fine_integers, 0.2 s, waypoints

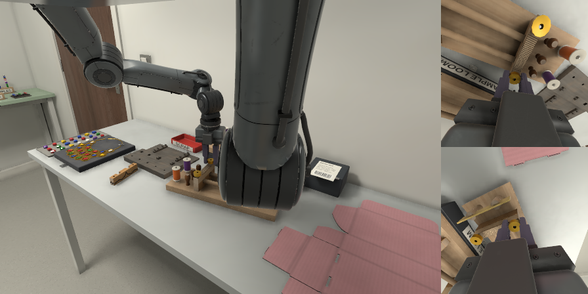R 392 -55 90, 0 0 -100, -100 3 0, 24. L 450 152 89, 0 0 -100, -40 92 0, 24. Base. Camera -168 -340 503, 73 53 -42, 59 -81 1
39180,-5452,8991,-21923,22491,90,2399,44999,15154,8935,-6409,30741,-1,2385,0,0,0

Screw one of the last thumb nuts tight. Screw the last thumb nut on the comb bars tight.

39194,-5365,8991,-17673,25952,80,2,44894,15246,8943,-807,31380,-18,1,-2,13,3
